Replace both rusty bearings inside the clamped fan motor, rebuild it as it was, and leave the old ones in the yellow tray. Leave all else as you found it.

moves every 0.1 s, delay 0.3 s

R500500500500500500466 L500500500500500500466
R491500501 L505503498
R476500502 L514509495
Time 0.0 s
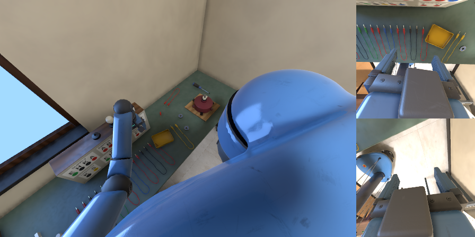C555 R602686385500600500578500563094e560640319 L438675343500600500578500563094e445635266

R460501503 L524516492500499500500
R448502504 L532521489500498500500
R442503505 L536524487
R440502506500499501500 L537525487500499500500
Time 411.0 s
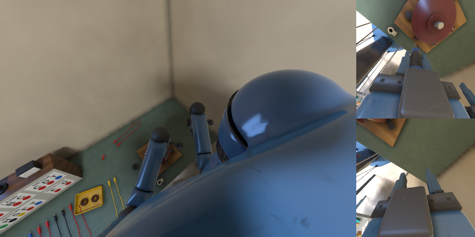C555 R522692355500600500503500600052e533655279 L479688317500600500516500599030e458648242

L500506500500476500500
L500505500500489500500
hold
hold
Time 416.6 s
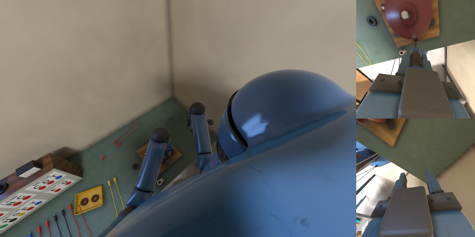C555 R522692355500600500503500600052e533655279 L479689317500600501599500513030e458648242

L500500500500536500500
L500497500500509500500
L500496500500478500500
L500497500500454500500
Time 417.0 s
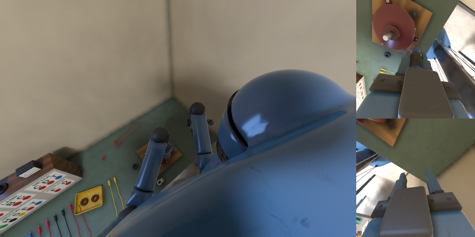C555 R522692355500600500503500600052e533655279 L479689318500600501576500435030e458648242

L500499499500443500500
L500499499500441500500
L500499500500441500500
L500500500500441499500
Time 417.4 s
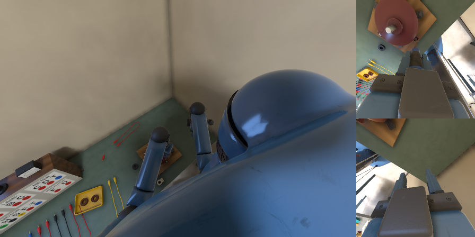C555 R522692355500600500503500600052e533655279 L479688317500600500596500473030e459648242

L500500500500440499500
L500500500500440500500
L500499500500441500500
L500499499500441500500
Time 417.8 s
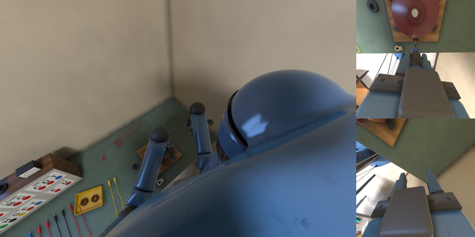C555 R522692355500600500503500600052e533655279 L479688317500600500581500558030e459648242

L500500499500441500500
L500500500500441500500
L500500500500441500500
L500500500500443500500
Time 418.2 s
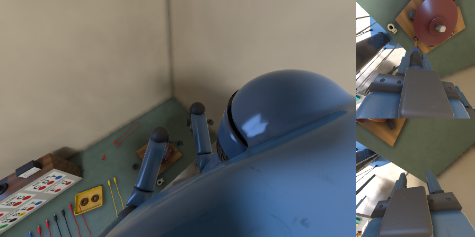C555 R522692355500600500503500600052e533655279 L479688317500600500505500600030e458648242

L500503499500458500500
L500506499500476500500
L500505500500490500500
L500502500500497500500
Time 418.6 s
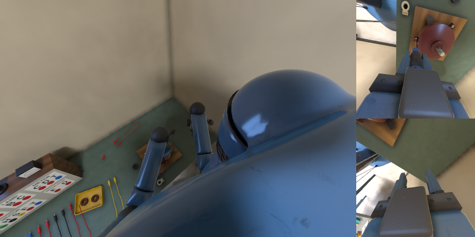C555 R522692355500600500503500600052e533655279 L479689317500600500428500570030e459648242

hold
hold
L500502500500526500500
L500502500500551500500
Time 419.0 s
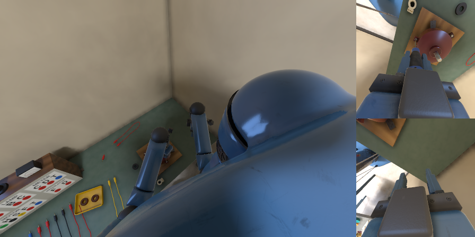C555 R522692355500600500503500600052e533655279 L479690317500600500419500558030e458648242

L500502500500559500500
L500502500500560500500
L500502500500560500500
L500502500500560500500
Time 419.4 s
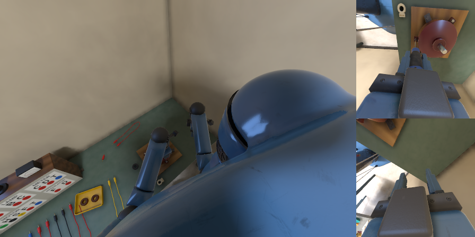C555 R522692355500600500503500600052e533655279 L479690317500600500455500589030e458648242

L500502500500561500500
L500502500500561500500
L500502500500561500500
L500502500500561500500
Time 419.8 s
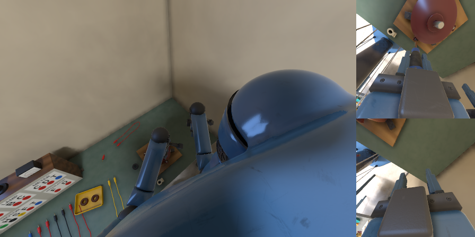C555 R522692355500600500503500600052e533655279 L479690317500600500541500591030e459648242

L500502500500561500500
L500502500500561500500
L500502500500560500500
L500501500500556500500
